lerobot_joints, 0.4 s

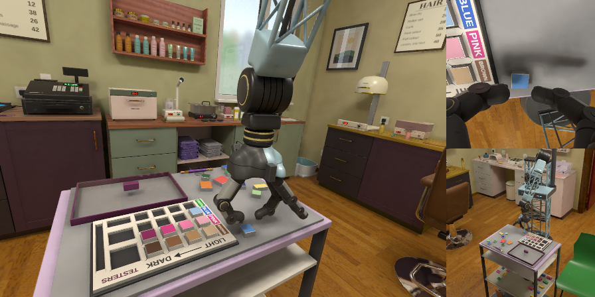R joints -45 44 -32 122 49 29 84, 570 170 49, -1 -1 -100, -31 -95 2, 27, tips 0 -26 158, 30 124 157, 0 24 161, -30 122 159. Torso joints 547. Base. Camera 301 490 329, 73 -62 -28, -62 -78 8
{"j1.pos": -45.1, "j2.pos": 44.3, "j3.pos": -31.7, "j4.pos": 121.5, "j5.pos": 48.5, "j6.pos": 28.6, "j7.pos": 84.2, "grip.pos": 18, "thumb_x.pos": 0.0, "thumb_y.pos": -26.4, "thumb_z.pos": 157.8, "index_x.pos": 30.3, "index_y.pos": 124.2, "index_z.pos": 157.0, "middle_x.pos": 0.0, "middle_y.pos": 24.4, "middle_z.pos": 160.5, "ring_x.pos": -30.3, "ring_y.pos": 122.3, "ring_z.pos": 159.2, "t1.pos": 547.1, "forward.pos": 0.0, "left.pos": 0.0, "turn_left.pos": 0.0}

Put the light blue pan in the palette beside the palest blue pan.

{"j1.pos": -43.8, "j2.pos": 45.6, "j3.pos": -30.0, "j4.pos": 121.3, "j5.pos": 49.9, "j6.pos": 27.3, "j7.pos": 83.1, "grip.pos": 18, "thumb_x.pos": 0.0, "thumb_y.pos": -26.9, "thumb_z.pos": 157.8, "index_x.pos": 30.3, "index_y.pos": 124.3, "index_z.pos": 156.9, "middle_x.pos": 0.0, "middle_y.pos": 24.5, "middle_z.pos": 160.5, "ring_x.pos": -30.3, "ring_y.pos": 124.8, "ring_z.pos": 156.7, "t1.pos": 547.0, "forward.pos": 0.1, "left.pos": 0.0, "turn_left.pos": 0.0}
